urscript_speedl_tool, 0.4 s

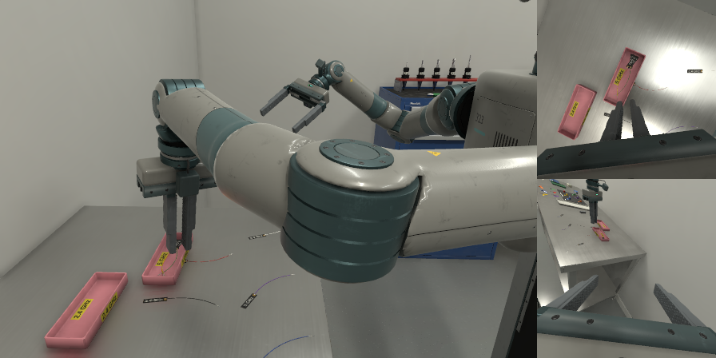R 35 245 1141, -69 49 -54, -70 -25 67, 128. L -161 351 584, -12 99 10, 85 5 52, 17. Camera 425, 0 36 93, 100 0 0

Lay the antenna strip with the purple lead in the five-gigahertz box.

speedl(in_tool([0.000, 0.000, 0.000, 0.00, 0.00, 0.00]), a=5) # right
rq_move(0) # right
speedl(in_tool([-0.106, 0.160, -0.027, 0.17, 0.02, -1.08]), a=5) # left
rq_move(222) # left
